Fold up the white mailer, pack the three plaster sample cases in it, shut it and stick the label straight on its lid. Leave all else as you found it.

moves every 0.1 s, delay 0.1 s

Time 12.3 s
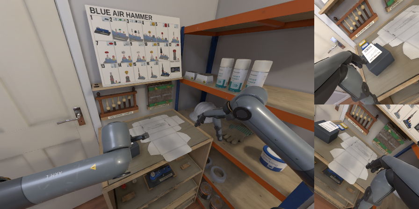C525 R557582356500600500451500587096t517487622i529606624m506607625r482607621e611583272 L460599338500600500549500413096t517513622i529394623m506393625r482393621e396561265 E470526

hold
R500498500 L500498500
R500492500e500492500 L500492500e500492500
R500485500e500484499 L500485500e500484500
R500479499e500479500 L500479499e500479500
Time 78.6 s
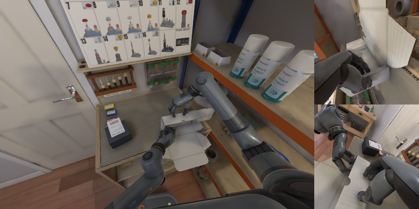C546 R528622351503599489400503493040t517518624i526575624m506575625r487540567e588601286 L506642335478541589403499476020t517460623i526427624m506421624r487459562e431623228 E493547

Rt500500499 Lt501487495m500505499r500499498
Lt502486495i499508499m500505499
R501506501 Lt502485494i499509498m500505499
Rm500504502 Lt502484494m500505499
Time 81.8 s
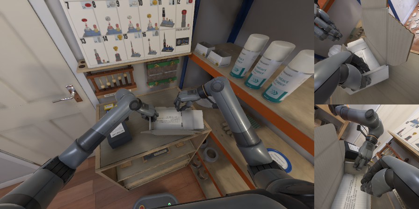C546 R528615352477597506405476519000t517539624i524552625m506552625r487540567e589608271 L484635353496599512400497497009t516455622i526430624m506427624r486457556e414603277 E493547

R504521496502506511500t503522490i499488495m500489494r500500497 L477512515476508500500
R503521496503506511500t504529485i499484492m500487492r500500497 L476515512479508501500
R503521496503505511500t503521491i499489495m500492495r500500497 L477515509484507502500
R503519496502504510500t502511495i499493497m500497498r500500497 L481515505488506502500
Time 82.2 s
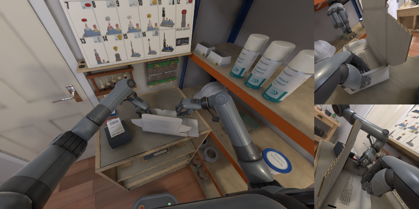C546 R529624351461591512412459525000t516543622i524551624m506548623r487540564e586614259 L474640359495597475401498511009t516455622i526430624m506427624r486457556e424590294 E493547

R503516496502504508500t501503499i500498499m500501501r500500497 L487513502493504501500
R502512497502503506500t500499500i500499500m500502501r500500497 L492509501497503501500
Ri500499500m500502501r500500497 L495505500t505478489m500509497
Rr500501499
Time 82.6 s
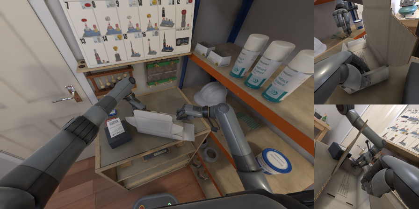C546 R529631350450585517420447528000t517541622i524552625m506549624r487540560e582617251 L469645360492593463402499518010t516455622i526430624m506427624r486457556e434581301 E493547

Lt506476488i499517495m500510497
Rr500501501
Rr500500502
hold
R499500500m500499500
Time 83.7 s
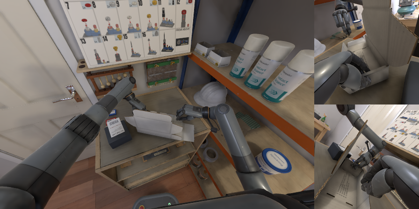C546 R529631350450585518420447528000t516540623i524552625m506550624r487541561e581617251 L468645360492593464402499519010t517455622i526430624m506427624r486457556e435581302 E493547

R488522501 L500504497512500500500t500501500i500499500m500499500
R483530502 L500505496516501499500
R481534503500499500500 L501506496517501499500t500501499i500498500m500498500
R484531503 L503506496518501499500t500501499i500498500m500497500
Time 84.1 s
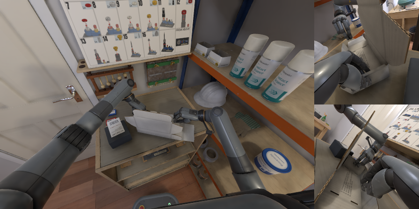C546 R525639350450585518420447528000t516540622i524552625m506549624r487541561e579618251 L469645360492597478402497520014t516457623i526429624m506426624r486457556e425589295 E493547

R489525502 L504506496518501498500t500502499i500497500m500496500
R491522501t501503500i500498499 L503507496518502498500t500501500
R491520502 L503508496517502499500m500499500
R494513502 L502506497511501499500m500502500
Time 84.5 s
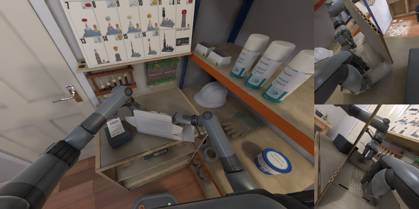C546 R519652351450585517420447527000t516540622i524551624m506549624r487541561e575620252 L470647360495600505403494521022t516462623i526424624m506422624r486457556e416597285 E493547

R498505501 Lt501497499m500504500
R500503500t501510497i499493498m500495498 Lt501496499i500501500m500505500
Rt503521491i499487495m500490494 L501502500500499500500t501495499i500502500m500505500
Rt504527485i499483492m500486491r500501498 Lt501494498m500504500
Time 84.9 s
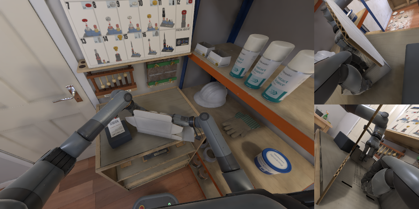C546 R517655352450585517420447527000t517542623i524553625m506550624r487541561e574620253 L470648360496599515403492522022t516463623i526424624m506425624r486457556e414600281 E493547

Rt503521489i499486494m500490494r500500497 L500502499t501498499i500501500m500500501r500503508
Rt502513494i499491496m500494497r500501497 Lt502488495i500506499m500505499
Rt501504497i500495498m500499499r500501497 Lt504478491i499512498m500511497r500501505
Rt500497500i500499500m500502501 Lt504472487i499515497m500514495r500499498
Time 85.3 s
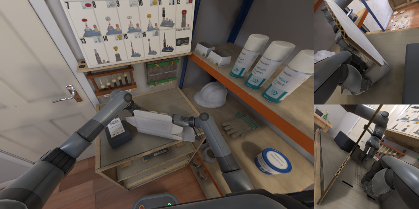C546 R517655351450585517420447527000t516545621i524552625m506548623r487542558e574620253 L471648359496599515403493521020t516462623i526426624m506427624r487460562e414600281 E493547

Rt499497500i500499500m500502501 Lt504475488r500500497
Ri500499500r500499501 Lt504475488i499513497m500513496r500500497
Rt500507497i500495498m500497498r500499503 Lm500512496r500500497
Rt502518492i499489495m500492495
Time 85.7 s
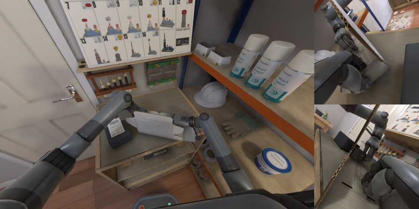C546 R517655351450585517420447527000t516542621i524553625m506550624r486543557e574620253 L470648359496599515403493521010t516458621i526430624m506431623r487459560e414600280 E493547

Rt503524487i499486493m500489493r500501500 Lt504479490r500499498
Rt502516492i499491495m500493496r500501497 Lt503487495i500507499m500507498r500499498
Rt501507497i500495498m500497499 Lt503488496
Rt500498500i500499500m500501501r500501498 Lr500499499
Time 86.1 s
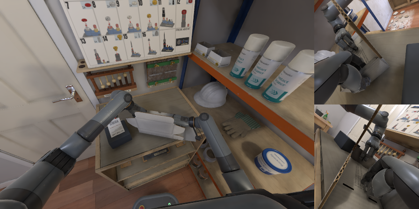C546 R517655351450585517420447527000t516545620i524552624m506548623r486543558e574620252 L471649359496599515403493521006t516454620i525432624m506432623r487458557e413600280 E493547

Rt499494501i500501501m500503502r500501499 Lt503487495i499508498m500508498
Rr500500501
Rr500498503 Lt502486494i499509498m500509497
Rt499500500i500498500m500500499r500498504
Rt501512495i499492496m500494496
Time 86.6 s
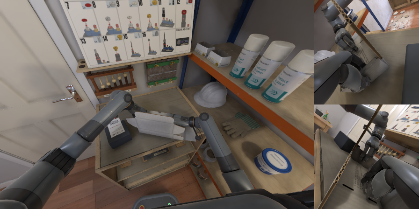C546 R517655351450585517420447527000t516541620i524554625m506551625r486543557e574620253 L471648359496599515403493521006t516455621i525432624m506432624r486457556e413600280 E493547

Rt502522489i499485493m500488493r500500501
Rt502519491i499488494m500490495r500501497
Rt501510496i499493498m500495498r500501497
Rt500501499i500498499m500499499
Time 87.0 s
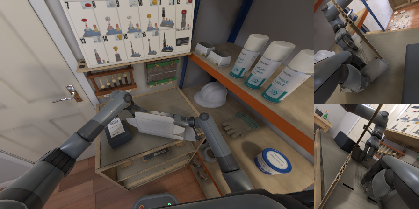C546 R517655351450585517420447527000t515545619i524551624m506550623r487542559e574620253 L471648359496599515403493521006t516455621i525432624m506432624r486457556e413600280 E493547

Rt500494502i500502501m500502502r500501498
Rm500502501r500501500 L499500499
Rr500499502
Rt500499500i500498499m500500499r500498504
Rt501511495i499491496m500494496
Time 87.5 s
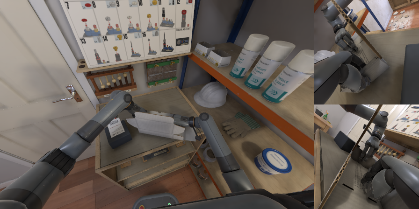C546 R517655351450585517420447527000t516541620i524553625m506552625r486543557e574620253 L470648359496599515403493521006t516455621i525432624m506432624r486457556e413600280 E493547

Rt503521489i499486493m500488493r500500501
Rt502517492i499490495m500491495r500501497
Rt499487503i500504502m500504503r500499507
Rt499488503 Lt502487495m500510497
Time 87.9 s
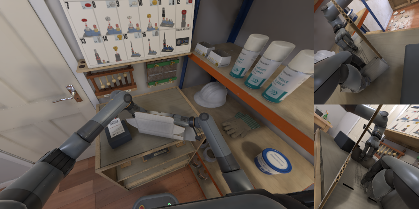C546 R517655351450585517420447527000t515545618i524550624m506550623r487542559e574620253 L470648359496599515403493521006t516455621i525432624m506432624r486457556e413600280 E493547

hold
Rt500492502
Rt500493503i500499500m500500499
Rm500499499
Rt501494503i500498499
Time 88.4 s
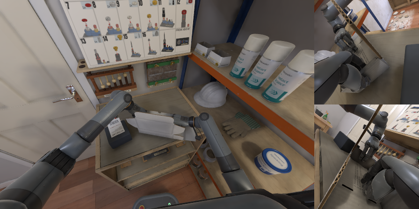C546 R517655351450585517420447527000t515538620i524554626m506553626r487540567e574620253 L470648359496599515403493521006t516455622i525432624m506433624r486457556e413600280 E493547

Rt501496503m500499500
hold
Rt501497502
Rt500498502 Li500509498m500510496
Rt500498502i500499500m500499500
Rt500499502
Rt501501501i500498499m500499499
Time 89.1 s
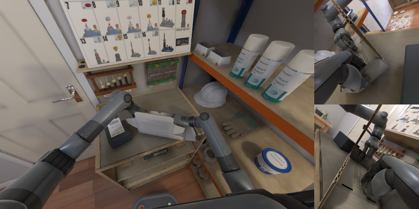C546 R517654351450585517420447527000t516541622i524553625m506552626r487540567e574620253 L470648359496599515403493521005t516455622i525433624m506433624r486457556e413600280 E493547

Rt501501501
Rt502505498i500494497m500495497r500500499
Rt503516493i499488495m500489494r500500497
Rt504526486i499483492m500485491
Rt504521490i499485494m500488493r500500497
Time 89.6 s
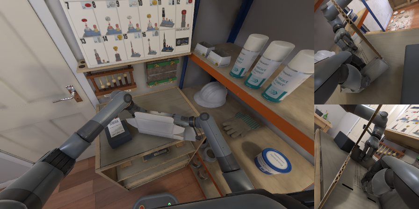C546 R517655351450585517420447527000t516543622i524552625m506550624r487540566e574620253 L470648359496599515403493521005t516455622i525433624m506433624r486457556e413600280 E493547

Rt502512494i499490496m500493496r500500497
Rt501504498i500494498m500497499r500500497
Rt500496501i500499500m500501501r500500497
Rr500500497
Rt500497500m500501500r500501498
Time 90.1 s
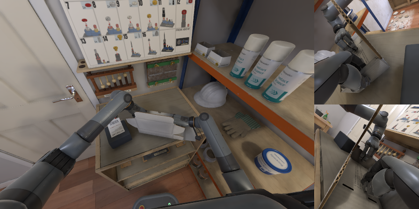C546 R517655351450585517420447527000t516543622i524553625m506550624r487540560e574620253 L470648359496599515403493521005t516455622i525433624m506433624r486457556e413600280 E493547

Rt501505497i499494497m500496497r500501500
Rt502517491i499488494m500491494
Rt503523488i499485493m500488493r500501499
Rt502515493i499490496m500493496r500501497
Rt501506497i500495498m500497499
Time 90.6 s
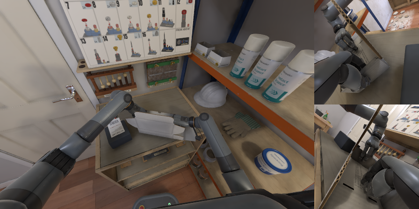C546 R517655351450585517420447527000t516544620i524551624m506549623r487542559e574620253 L470648359496599515403493521005t516455622i525433624m506433624r486457556e413600280 E493547

Rt500498500i500499500m500501501r500501498
Rt500495501i500501501m500503502r500501498
Rr500500501
Rr500499503 Lt502487495i500509497m500511495
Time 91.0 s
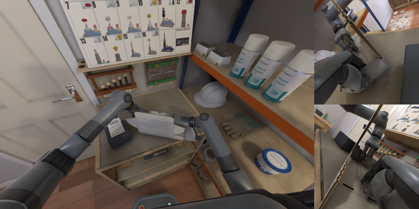C546 R517655351450585517420447527000t516542620i524553625m506550624r486543556e574620253 L470648359496599515403493521005t516455622i525433624m506433624r486457556e413600280 E493547

Rt500505498i500495498m500497498r500498504
Rt502516493i499489495m500491495r500499503
Rt503523489i499486493m500488493r500500499
Rt502514494i499492496m500493496r500501497
Rt501505497i500496498m500497498
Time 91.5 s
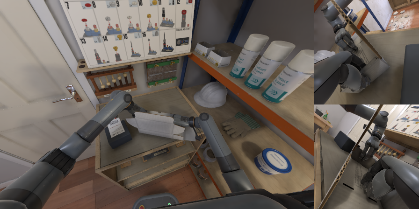C546 R517655351450585517420447527000t516544619i524551624m506549624r487541559e574620253 L470648359496599515403493521004t516455622i525434624m506434623r486457556e413600280 E493547

Rt500497500i500500501m500501500r500501498
Rt499493502i500502501m500503502r500501498
Rr500500501
Rm500501501r500499503
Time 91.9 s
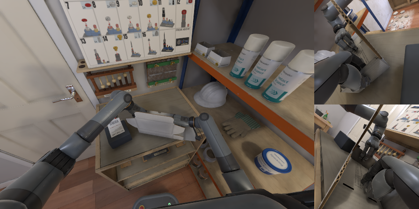C546 R517655351450585517420447527000t516542620i524553626m506551624r486543556e574620253 L470648359496599515403492521004t516455622i525434624m506434623r486457556e413600280 E493547

Rt501505498i500497498m500496497r500499504
Rt502516493i499492496m500490494 L500501500499500501500t501491497i500506499m500508497
Rt503523488i499489494m500487492r500500499 L500505501497500503500t501495498i500504499m500506497
Rt502515493i500494497m500492496r500501497 L500509501495500505500t501497499i500502500m500503499
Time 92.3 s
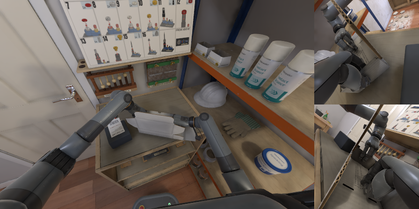C546 R517655351450585517420447527000t515541620i524549624m506550624r487542559e574620253 L470648359495599515403492521005t516455622i525434624m506434623r486457556e413600280 E493547

Rt501506497i500499498m500497498 L500512501495499505500t501497499i500501499
Rt501497501i500502501m500501501r500501498 L499514500495499504500t501497499i501500500m500501500
Rt500493502i500504502m500502502r500501498 L498516500495500504500t502494498m500500501
Rm500502501r500500501 L497517501494500504500t502494498m500499501
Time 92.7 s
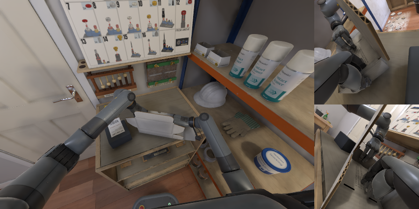C546 R517655352450585517420447527000t515543619i524552625m506550624r486543556e573620254 L471649360490599510403488521007t516458623i525434623m506435622r486457555e416598285 E493547

Ri500501500m500501500r500499503 L497517500494499504500
Rt501506498i500494497m500496497r500498504 L496517500495499504500t502494498
Rt503518493i499488494m500490494 L496518501t502495498i500499500m500499500r500500504
Rt504525488i499485492m500487492r500499500 L496518500496499503500t501495499
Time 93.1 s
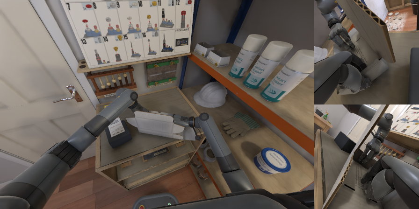C546 R517655352450585517420447527000t516540620i524552625m506551624r487542559e573620254 L471650360485599508404484522008t516459623i525434624m506435623r486457554e417597287 E493547

Rt503521490i499488494r500501498 L495517500496498504500t500509500i499505501m500504501r501502514
Rt503513495i499490497m500491496 Lt500510500m500505501r501502516
Rt502509498i499492498m500493497 L498501503500500499500t501510500r500501517
Rt502504500i499494498m500495498 Lt500504500r500500515
